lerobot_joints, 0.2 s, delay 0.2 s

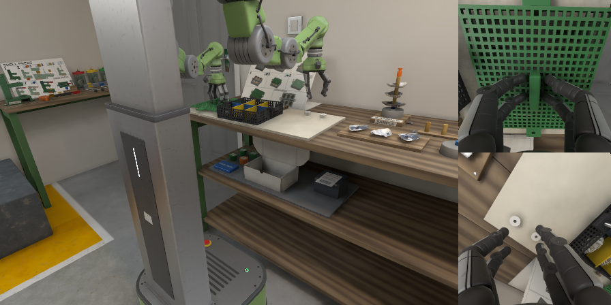R joints -6 17 49 43 126 141 1, 594 -139 921, -1 1 -100, -65 76 1, 43, tips 19 -50 147, 18 10 155, -18 9 156, -18 -51 147. L joints 22 5 46 53 48 -131 -65, 521 371 842, 0 0 -100, 1 100 0, 30, tips 18 23 146, 18 -23 146, -18 -23 146, -18 23 147. Torso joints 718. Base. Camera -502 -716 1180, 65 65 -40, 69 -72 -6
{"right_j1.pos": -6.2, "right_j2.pos": 16.7, "right_j3.pos": 49.5, "right_j4.pos": 42.9, "right_j5.pos": 125.6, "right_j6.pos": 141.2, "right_j7.pos": 0.7, "right_grip.pos": 34, "right_thumb_x.pos": 18.6, "right_thumb_y.pos": -49.6, "right_thumb_z.pos": 146.5, "right_index_x.pos": 18.4, "right_index_y.pos": 9.7, "right_index_z.pos": 155.4, "right_middle_x.pos": -18.4, "right_middle_y.pos": 8.9, "right_middle_z.pos": 155.8, "right_ring_x.pos": -18.4, "right_ring_y.pos": -51.1, "right_ring_z.pos": 146.7, "left_j1.pos": 21.6, "left_j2.pos": 4.8, "left_j3.pos": 45.8, "left_j4.pos": 53.2, "left_j5.pos": 47.8, "left_j6.pos": -130.8, "left_j7.pos": -64.6, "left_grip.pos": 24, "left_thumb_x.pos": 18.3, "left_thumb_y.pos": 23.3, "left_thumb_z.pos": 146.2, "left_index_x.pos": 18.4, "left_index_y.pos": -22.6, "left_index_z.pos": 146.2, "left_middle_x.pos": -18.4, "left_middle_y.pos": -22.8, "left_middle_z.pos": 146.4, "left_ring_x.pos": -18.4, "left_ring_y.pos": 22.6, "left_ring_z.pos": 146.8, "t1.pos": 717.8, "forward.pos": 0.0, "left.pos": 0.0, "turn_left.pos": 0.0}

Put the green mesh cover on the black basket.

{"right_j1.pos": -2.3, "right_j2.pos": 28.2, "right_j3.pos": 37.7, "right_j4.pos": 40.1, "right_j5.pos": 129.9, "right_j6.pos": 134.6, "right_j7.pos": 11.7, "right_grip.pos": 35, "right_thumb_x.pos": 18.3, "right_thumb_y.pos": -50.5, "right_thumb_z.pos": 146.8, "right_index_x.pos": 18.4, "right_index_y.pos": 9.1, "right_index_z.pos": 155.4, "right_middle_x.pos": -18.4, "right_middle_y.pos": 14.6, "right_middle_z.pos": 156.9, "right_ring_x.pos": -18.4, "right_ring_y.pos": -51.3, "right_ring_z.pos": 146.6, "left_j1.pos": 21.7, "left_j2.pos": 4.7, "left_j3.pos": 45.9, "left_j4.pos": 53.3, "left_j5.pos": 47.9, "left_j6.pos": -131.0, "left_j7.pos": -64.5, "left_grip.pos": 24, "left_thumb_x.pos": 18.3, "left_thumb_y.pos": 22.6, "left_thumb_z.pos": 145.6, "left_index_x.pos": 18.4, "left_index_y.pos": -22.9, "left_index_z.pos": 146.2, "left_middle_x.pos": -18.4, "left_middle_y.pos": -23.1, "left_middle_z.pos": 146.4, "left_ring_x.pos": -18.4, "left_ring_y.pos": 22.9, "left_ring_z.pos": 146.9, "t1.pos": 717.8, "forward.pos": -0.1, "left.pos": 0.0, "turn_left.pos": 0.0}
